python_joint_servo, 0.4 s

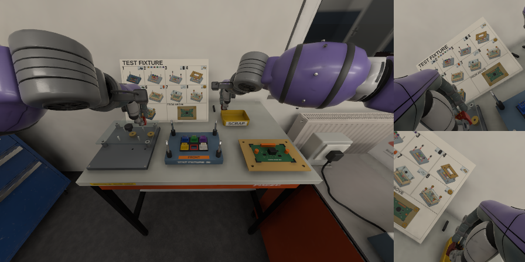R joints 135 37 -101 96 51 -61 72, 672 -110 148, 24 0 -97, 97 2 24, 11, tips 15 34 124, 23 61 125, 6 61 125, -10 42 56. L joints 136 56 -87 134 53 -88 83, 511 159 193, 25 2 -97, -97 -9 -25, 11, tips 15 -33 124, 24 -60 125, 6 -59 125, -10 -41 57. Torso joints 318. Base. Head 0 40. Camera 200 0 408, 76 0 -65, 0 -100 0
right.servo_j([2.365, 0.640, -1.768, 1.678, 0.891, -1.073, 1.255])
right.gripper.move(0.011)
right.move_thumb(0.015, 0.034, 0.124)
right.move_index(0.023, 0.061, 0.125)
right.move_middle(0.006, 0.061, 0.125)
right.move_ring(-0.010, 0.042, 0.056)
left.servo_j([2.373, 0.982, -1.522, 2.344, 0.928, -1.538, 1.446])
left.gripper.move(0.011)
left.move_thumb(0.015, -0.033, 0.124)
left.move_index(0.024, -0.060, 0.125)
left.move_middle(0.006, -0.059, 0.125)
left.move_ring(-0.010, -0.041, 0.057)
torso.move(0.318)
base.move(0.000, 0.000, 0.000)
head.move(0.001, 0.704)

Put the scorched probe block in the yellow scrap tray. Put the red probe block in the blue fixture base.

right.servo_j([2.292, 0.624, -1.786, 1.314, 1.006, -0.821, 0.972])
right.gripper.move(0.000)
right.move_thumb(0.017, 0.051, 0.118)
right.move_index(0.023, 0.053, 0.123)
right.move_middle(0.006, 0.053, 0.122)
right.move_ring(-0.010, 0.041, 0.057)
left.servo_j([2.373, 0.633, -1.538, 2.174, 0.914, -1.620, 1.569])
left.gripper.move(0.000)
left.move_thumb(0.017, -0.052, 0.118)
left.move_index(0.023, -0.051, 0.122)
left.move_middle(0.006, -0.050, 0.121)
left.move_ring(-0.010, -0.042, 0.056)
torso.move(0.319)
base.move(0.000, 0.000, -0.001)
